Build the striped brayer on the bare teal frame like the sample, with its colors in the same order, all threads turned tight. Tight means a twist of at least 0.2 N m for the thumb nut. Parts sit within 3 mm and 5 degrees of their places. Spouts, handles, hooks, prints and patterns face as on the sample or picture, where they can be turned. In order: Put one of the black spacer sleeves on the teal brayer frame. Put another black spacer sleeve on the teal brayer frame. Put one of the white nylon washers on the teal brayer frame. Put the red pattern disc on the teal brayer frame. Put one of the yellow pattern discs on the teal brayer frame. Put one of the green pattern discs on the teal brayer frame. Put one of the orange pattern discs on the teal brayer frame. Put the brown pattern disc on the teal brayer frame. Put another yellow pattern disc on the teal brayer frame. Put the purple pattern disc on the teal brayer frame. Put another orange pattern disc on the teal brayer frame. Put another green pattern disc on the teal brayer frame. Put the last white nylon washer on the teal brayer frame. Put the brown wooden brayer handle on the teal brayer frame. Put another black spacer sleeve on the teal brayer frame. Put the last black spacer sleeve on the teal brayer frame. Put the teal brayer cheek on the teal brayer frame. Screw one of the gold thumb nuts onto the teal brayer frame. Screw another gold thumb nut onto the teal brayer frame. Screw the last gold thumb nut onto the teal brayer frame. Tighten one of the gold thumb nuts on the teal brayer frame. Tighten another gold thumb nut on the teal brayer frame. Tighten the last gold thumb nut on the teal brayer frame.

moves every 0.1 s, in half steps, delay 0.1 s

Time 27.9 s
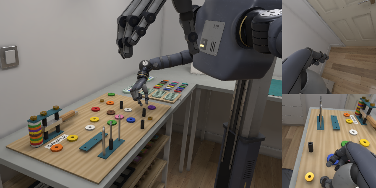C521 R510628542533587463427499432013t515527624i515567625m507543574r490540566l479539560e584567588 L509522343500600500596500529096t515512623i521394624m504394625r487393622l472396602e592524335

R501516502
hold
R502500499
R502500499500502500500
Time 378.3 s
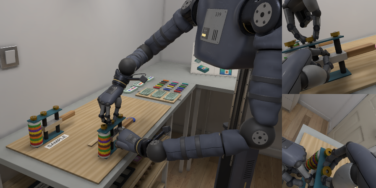C521 R476614460500600500429500429017t515531624i524562625m506563625r490543556l478542551e507565558 L489639460476573565577555467000t533422594i529390622m506460564r490463559l478462554e589591402

R494500500502606499500
R494500500503606501500
R494500500503600501500
R496500499503582501500e521526416
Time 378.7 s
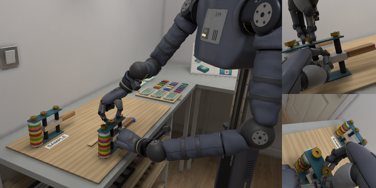C521 R476614460500600499400500498017t515530624i524562625m506563625r490543556l478542551e517578542 L489639460476573565577554467000t533422594i529390622m506460564r490463559l478462554e589591402

R496500499503558501500
R496500501500530500500 Li493526504
R496500501
hold
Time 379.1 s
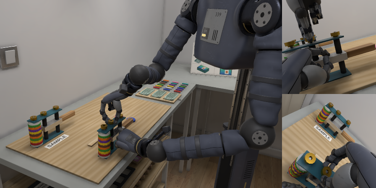C521 R476614460500600499406500534017t515530624i524562625m506563625r490543556l478542551e521582528 L489639460477573565577555467000t533422594i529390621m506460564r490463559l478462554e589591402

hold
R496500501502496499500t501510498i499495499m500496499
R496500501502492499500t500502500i500499500m500499500
R496498501500480500500t500499500i500501500m500501500
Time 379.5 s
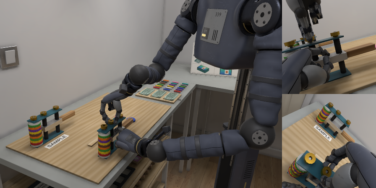C521 R476614460500600500406500533018t515530625i524562625m506563626r490543556l478542551e521582528 L489639460477573565577554467000t533422594i529390621m506460564r490463559l478462554e589591402

R496496501500462500500t500498500i500503500m500502500
R496496501500432500500t500497499i500504499m500504499 Li493527505
R496500499500406500500t500497500i500505500m500505500r500500501l500500501e466462597
R498502501500392500500t500498499i500504500m500503500r500498504l500499504
